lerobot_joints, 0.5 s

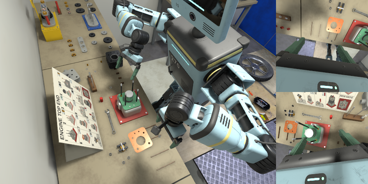R joints 120 39 -88 133 -107 80 74, 416 -86 235, 46 21 -86, 39 -92 -2, 110. L joints 134 66 -94 116 -72 102 -128, 396 330 289, 0 0 -100, 0 -100 0, 110. Torso joints 465. Base. Camera 653 505 920, -30 -51 -81, -91 39 8
{"right_j1.pos": 119.5, "right_j2.pos": 39.2, "right_j3.pos": -88.4, "right_j4.pos": 133.4, "right_j5.pos": -107.2, "right_j6.pos": 80.1, "right_j7.pos": 73.9, "right_grip.pos": 100, "left_j1.pos": 134.4, "left_j2.pos": 66.4, "left_j3.pos": -94.1, "left_j4.pos": 116.3, "left_j5.pos": -72.3, "left_j6.pos": 102.5, "left_j7.pos": -128.3, "left_grip.pos": 100, "t1.pos": 465.1, "forward.pos": 0.0, "left.pos": 0.0, "turn_left.pos": 0.0}

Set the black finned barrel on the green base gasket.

{"right_j1.pos": 116.4, "right_j2.pos": 51.0, "right_j3.pos": -92.0, "right_j4.pos": 133.4, "right_j5.pos": -100.0, "right_j6.pos": 94.3, "right_j7.pos": 107.8, "right_grip.pos": 100, "left_j1.pos": 134.0, "left_j2.pos": 66.4, "left_j3.pos": -94.4, "left_j4.pos": 116.4, "left_j5.pos": -72.5, "left_j6.pos": 102.2, "left_j7.pos": -128.3, "left_grip.pos": 100, "t1.pos": 466.9, "forward.pos": 0.0, "left.pos": 0.0, "turn_left.pos": 0.0}
